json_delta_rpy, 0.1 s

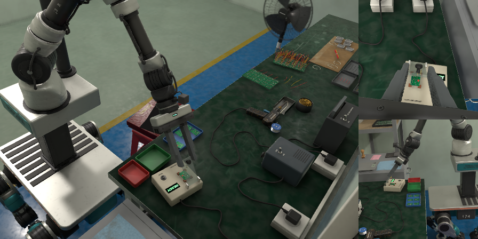R 523 172 124, 60 -13 -79, -21 -98 0, 40. Camera 880 -330 842, -46 58 -67, 75 66 6

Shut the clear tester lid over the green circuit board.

{"arm": {"position": {"x": -5.6, "y": 1.8, "z": -9.8}, "rotation": {"roll": -0.1, "pitch": -0.6, "yaw": 0.2}, "grip": 0.30}}
